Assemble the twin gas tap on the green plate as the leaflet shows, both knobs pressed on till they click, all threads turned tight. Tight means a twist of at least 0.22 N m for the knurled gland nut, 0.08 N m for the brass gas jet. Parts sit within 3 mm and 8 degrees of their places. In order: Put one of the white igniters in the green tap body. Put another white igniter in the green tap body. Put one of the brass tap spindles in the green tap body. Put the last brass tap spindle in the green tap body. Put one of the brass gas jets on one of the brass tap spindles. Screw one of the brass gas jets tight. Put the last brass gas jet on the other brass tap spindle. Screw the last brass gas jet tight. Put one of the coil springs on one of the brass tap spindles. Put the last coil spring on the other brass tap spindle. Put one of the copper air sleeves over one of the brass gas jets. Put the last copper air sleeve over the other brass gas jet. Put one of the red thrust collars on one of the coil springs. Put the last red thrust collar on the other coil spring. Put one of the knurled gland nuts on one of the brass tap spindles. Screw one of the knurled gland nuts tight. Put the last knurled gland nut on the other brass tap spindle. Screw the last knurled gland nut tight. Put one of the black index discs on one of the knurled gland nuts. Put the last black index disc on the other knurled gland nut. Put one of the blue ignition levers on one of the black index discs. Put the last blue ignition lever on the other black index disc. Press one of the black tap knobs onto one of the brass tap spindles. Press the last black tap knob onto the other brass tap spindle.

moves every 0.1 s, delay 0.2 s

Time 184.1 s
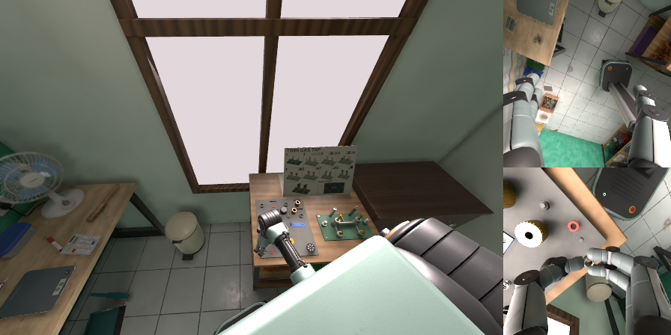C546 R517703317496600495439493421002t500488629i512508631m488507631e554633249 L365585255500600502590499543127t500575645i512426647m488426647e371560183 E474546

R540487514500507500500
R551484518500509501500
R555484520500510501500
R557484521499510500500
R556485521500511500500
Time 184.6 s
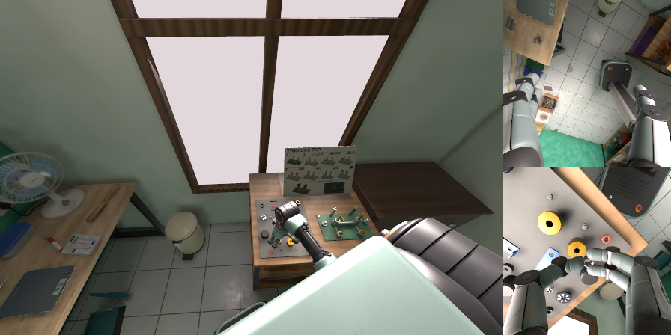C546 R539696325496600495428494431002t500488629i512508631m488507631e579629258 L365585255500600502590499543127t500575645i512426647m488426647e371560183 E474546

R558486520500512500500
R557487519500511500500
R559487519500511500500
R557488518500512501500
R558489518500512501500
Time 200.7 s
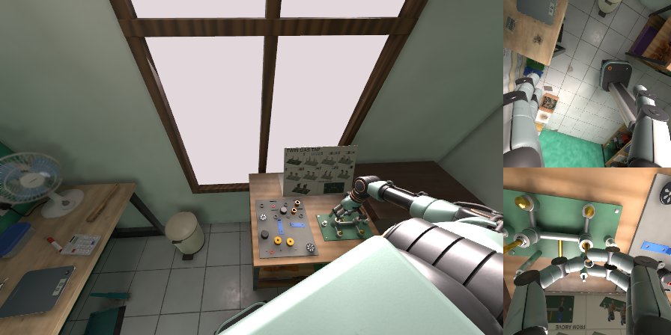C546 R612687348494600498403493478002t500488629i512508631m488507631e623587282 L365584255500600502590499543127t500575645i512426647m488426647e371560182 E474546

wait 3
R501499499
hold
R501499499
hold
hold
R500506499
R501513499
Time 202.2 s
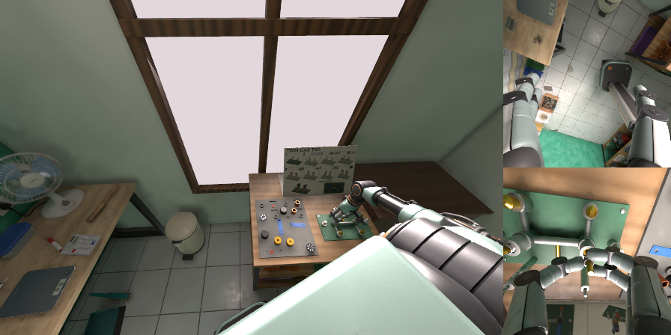C546 R612696349494600498403493479002t500488629i512508631m488507631e617598281 L365584255500600502590499543127t500575645i512426647m488426647e371560182 E474546

hold
hold
Ri500497499
Rt500500499i500500499m500501499
Rt500496500i500505500m500506500
Rt500493501i500509500m500510500
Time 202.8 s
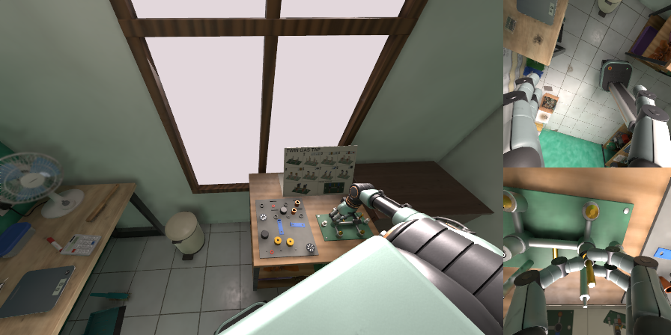C546 R612698349494600498402494479002t500488629i512508631m488507630e616599281 L365584255500600502590499543127t500575645i512426647m488426647e371560183 E474546

Ri500509500m500510500
Rt500496500
Ri500503500m500503500
hold
R501497499
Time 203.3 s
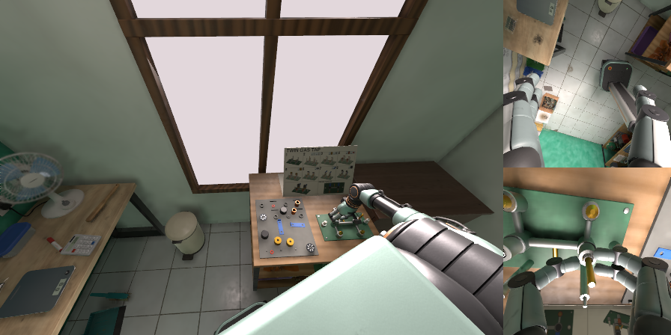C546 R612698348494600498402494479019t500482630i512517631m488518630e616599281 L365584255500600502590499543127t500575645i512426647m488426647e371560183 E474546

R501487499
R501477500t500496500i500504500m500504500
R501471499t500493500i500507500m500507500
R498469500
R490475505500501500500
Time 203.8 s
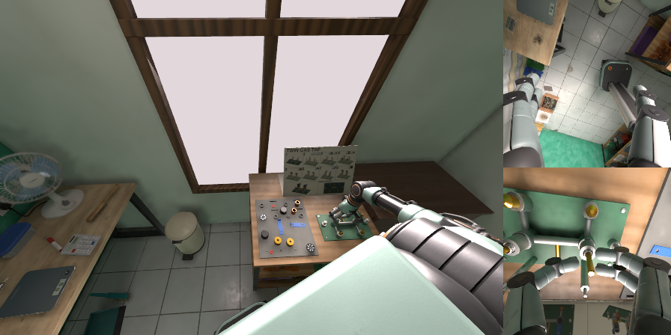C546 R612692349494600498402494479023t500480629i512519631m488519630e622590282 L365584255500600502590499543127t500575645i512426647m488426647e371560182 E474546

R482485511500503500500
R471498519500504501500
R462509526500505501500
R457517529500506500500
R457521529500506500500
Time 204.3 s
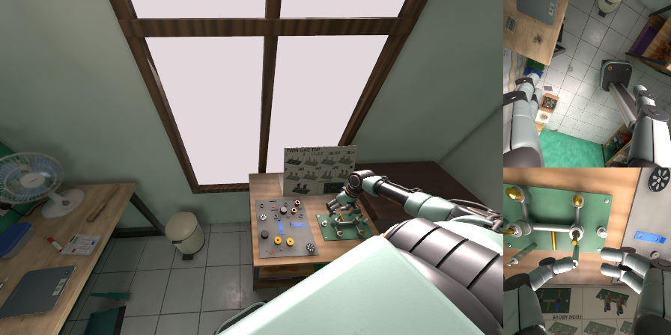C546 R605683354494600498402494482033t500474629i512524631m488525630e621590285 L364585255500600502590499543127t500575645i512426647m488426647e371561183 E474546

R457524528501506500500
R457526528501506499500
R460525526501505499500
R466522522501504500500
R474516517
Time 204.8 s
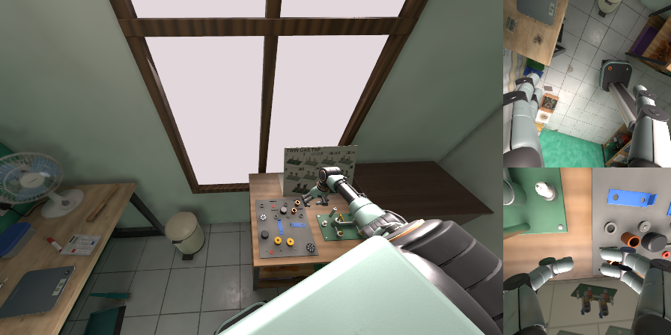C546 R579697371493600499400493495033t500474629i512525631m488525630e587615298 L365584255500600501590499543127t500575645i512426647m488426647e371560182 E474546

R482509511501502500500
R492503505
R498500501
hold
R501499499500500500500
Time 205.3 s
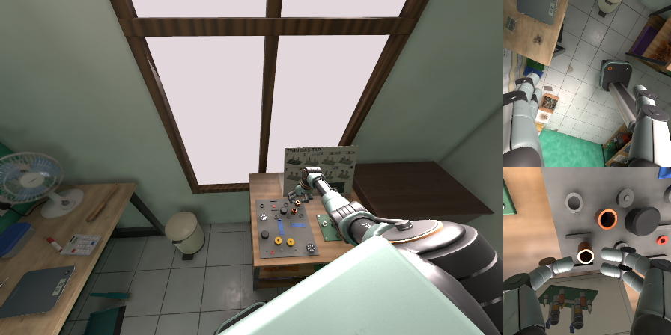C546 R568703378493600500400493498033t500474629i512525631m488525630e576615304 L365584255500600501590499543127t500575645i512426647m488426647e371560182 E474546

hold
R500500499
R501504499
R501508498
R501510498
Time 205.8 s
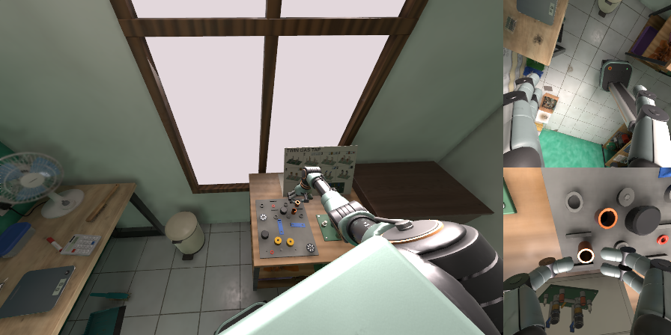C546 R568703378493600500400493498033t500474629i512525631m488525630e575615305 L365584255500600501590499543127t500575645i512426647m488426647e371560182 E474546

R501510499
R501508499
R501505500
R501502499500500499500
hold
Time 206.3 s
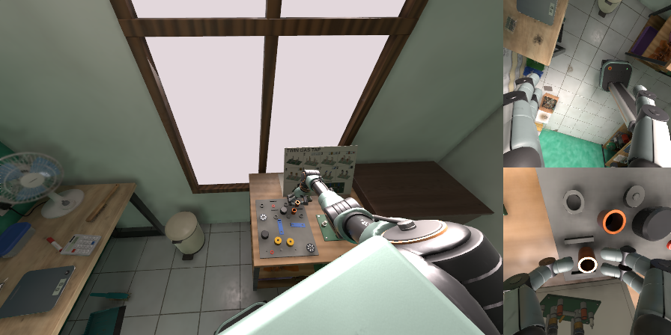C546 R568709378493600500400493498033t500474629i512525631m488525630e572613308 L365584255500600502590499543127t500575645i512426647m488426647e371560182 E474546

hold
Rt500504500i500497500m500497500
Rt500506500i500495500m500495500
Ri500495500
Ri500495500m500495500
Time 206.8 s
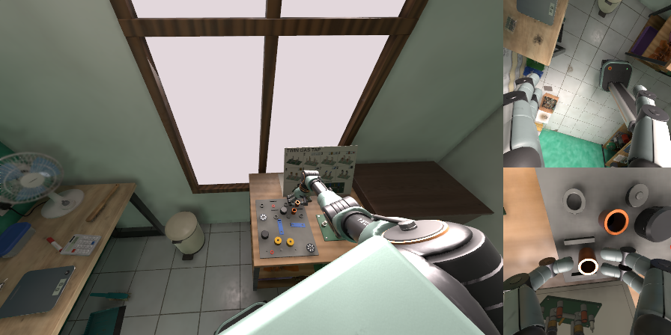C546 R569709378494600500400494498031t500476629i512524631m488524630e571614308 L365584255500600502590499543127t500575645i512426647m488426647e371560182 E474546

Rt500502500i500495500m500495500
Ri500495500m500495500
Rt500502500i500495500m500495500
Rt500498500i500495500m500495500
Rt500498500i500498500m500501500
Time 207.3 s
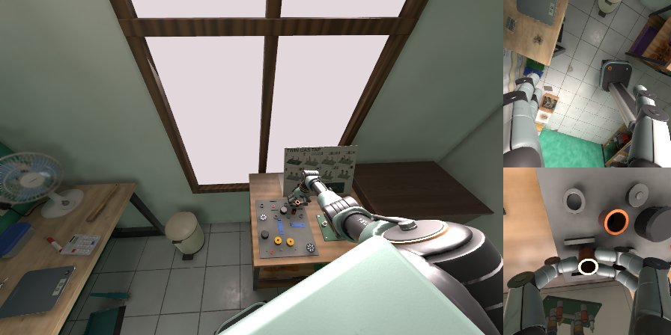C546 R569709378494600500400494498019t500480629i512517631m488517630e571613308 L365584255500600502590499543127t500575645i512426647m488426647e371560182 E474546

Rt500502499i500499499m500499499
Rt500506497i500498498m500498498
hold
Rt500503499i500498499m500498499
R500496499t500503499m500497499
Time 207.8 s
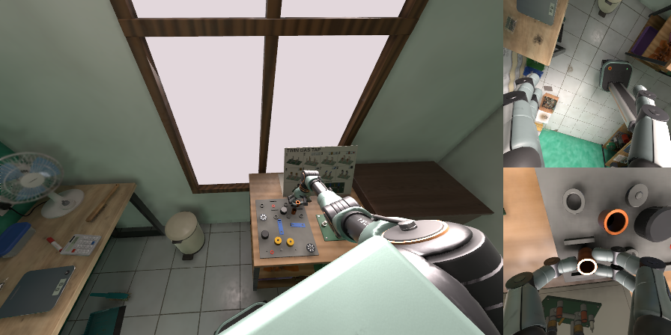C546 R569709378494600500400494498017t500480629i512514631m488515630e571614308 L365584255500600502590499543127t500575645i512426647m488426647e371560182 E474546

R500494499
R501490499t500505499i500496499m500496499
R501486499
R501483499i500495498m500495498
R501483499
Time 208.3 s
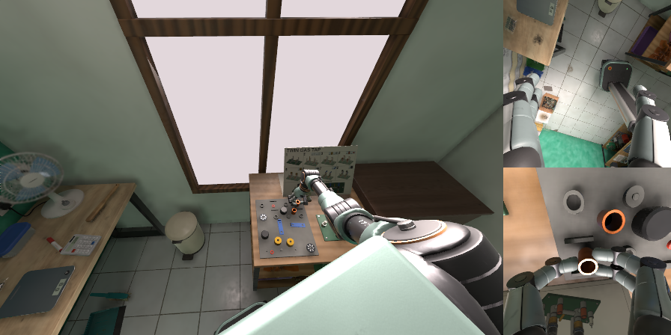C546 R568707378494600500400494498016t500482629i512514631m488515630e574615305 L365584255500600502590499543127t500575645i512426647m488426647e371560182 E474546

R500486499t500505498
R500489499
R501494499
Ri500494497
R500499499
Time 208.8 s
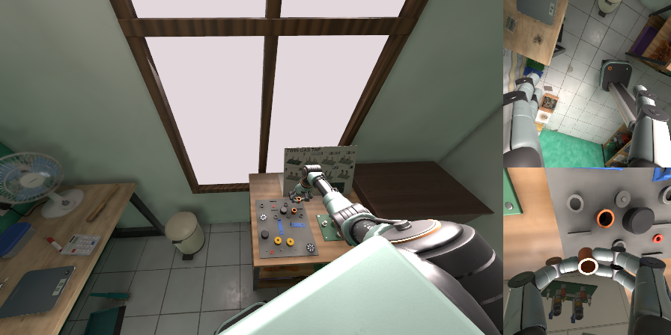C546 R568700378494600500400494498016t500482629i512514631m488515631e578615303 L365584255500600502590499543127t500575645i512426647m488426647e371560182 E474546

hold
R500498499t500506497m500494497
R500494491
R500489480
R507486466500499501500
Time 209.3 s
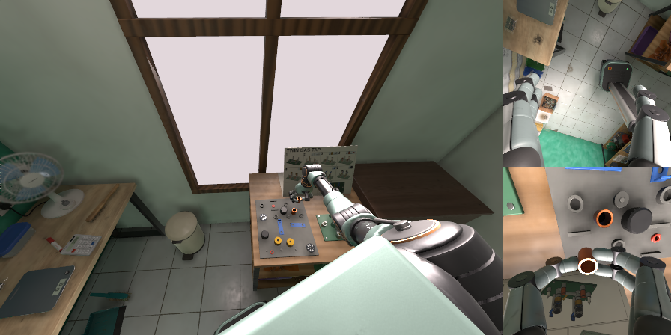C546 R568699377494600500400494498016t500482629i512514631m488515631e579616301 L365584255500600501590499543127t500575645i512426647m488426647e371560182 E474546

R516486455
R526489452500499501500
R534493454
R540496459499499501500
R545498463499498501500
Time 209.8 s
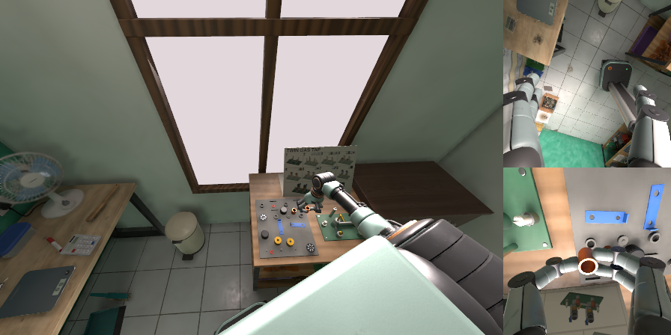C546 R578693355493600500400493497015t500482629i512514631m488515631e604612282 L365584255500600502590499543127t500575645i512426647m488426647e371560183 E474546

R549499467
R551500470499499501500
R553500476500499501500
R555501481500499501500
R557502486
